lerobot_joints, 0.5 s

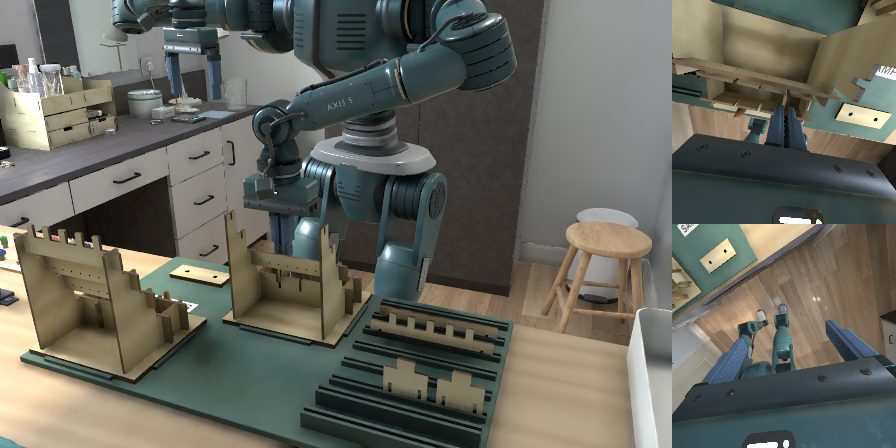R joints 88 59 -72 138 -79 102 -100, 298 -199 312, 1 0 -100, 0 -100 0, 110. L joints 83 37 -107 103 79 -70 84, 425 144 103, 0 0 -100, 26 -97 0, 3. Torso joints 479. Base. Camera 1035 726 487, -73 -57 -38, -61 79 -1
{"right_j1.pos": 88.2, "right_j2.pos": 58.5, "right_j3.pos": -71.9, "right_j4.pos": 137.7, "right_j5.pos": -78.6, "right_j6.pos": 101.8, "right_j7.pos": -99.9, "right_grip.pos": 100, "left_j1.pos": 82.5, "left_j2.pos": 37.0, "left_j3.pos": -107.1, "left_j4.pos": 103.1, "left_j5.pos": 78.7, "left_j6.pos": -70.4, "left_j7.pos": 84.1, "left_grip.pos": 3, "t1.pos": 479.2, "forward.pos": 0.0, "left.pos": 0.0, "turn_left.pos": 0.0}

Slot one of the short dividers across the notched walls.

{"right_j1.pos": 88.1, "right_j2.pos": 58.4, "right_j3.pos": -72.0, "right_j4.pos": 137.4, "right_j5.pos": -78.6, "right_j6.pos": 101.8, "right_j7.pos": -100.0, "right_grip.pos": 100, "left_j1.pos": 80.0, "left_j2.pos": 36.0, "left_j3.pos": -107.9, "left_j4.pos": 100.9, "left_j5.pos": 76.7, "left_j6.pos": -68.5, "left_j7.pos": 83.9, "left_grip.pos": 0, "t1.pos": 478.7, "forward.pos": -0.1, "left.pos": -0.1, "turn_left.pos": 0.0}
